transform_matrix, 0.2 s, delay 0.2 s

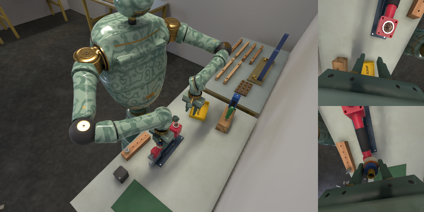R 390 -140 218, -1 0 -100, 98 17 -1, 42. L 358 123 226, 2 -1 -100, -98 -19 -2, 36. Base. Camera 682 -433 968, -48 45 -75, 67 74 2
right matrix: -0.175 0.985 -0.014 0.390 0.985 0.175 -0.002 -0.140 0.000 -0.014 -1.000 0.218; gripper: 0.042
left matrix: 0.188 -0.982 0.018 0.358 -0.982 -0.189 -0.005 0.123 0.008 -0.017 -1.000 0.226; gripper: 0.036
base: 0.000 0.000 0.000

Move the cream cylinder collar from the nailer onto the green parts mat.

right matrix: -0.175 0.985 -0.015 0.418 0.985 0.175 -0.002 -0.236 0.001 -0.015 -1.000 0.199; gripper: 0.037
left matrix: 0.187 -0.982 0.018 0.342 -0.982 -0.187 -0.009 0.039 0.012 -0.016 -1.000 0.219
